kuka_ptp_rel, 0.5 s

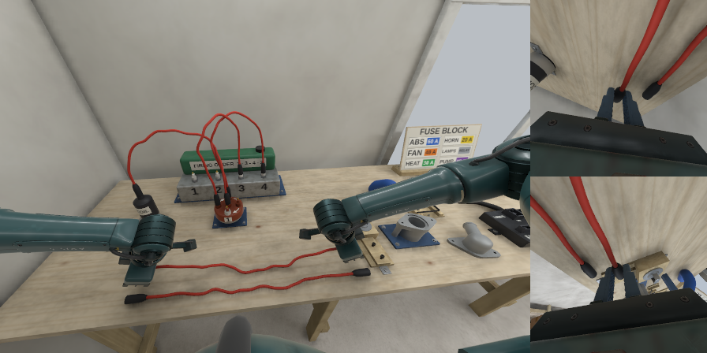R joints 101 45 -125 125 -114 93 -4, 377 -288 50, 16 -53 -84, 98 0 19, 17. L joints 95 44 -119 124 -118 97 -4, 389 273 51, 20 53 -83, -97 2 -22, 17. Torso joints 337. Base. Camera 117 -11 501, 81 -11 -58, -13 -99 0

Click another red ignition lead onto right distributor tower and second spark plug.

R: PTP_REL {A1 3.90, A2 6.56, A3 5.64, A4 8.47, A5 -9.74, A6 -8.29, A7 11.47}
R: GRIP(0.0)
L: PTP_REL {A1 2.41, A2 10.44, A3 6.70, A4 7.69, A5 -10.74, A6 -11.98, A7 9.58}
L: GRIP(0.0)
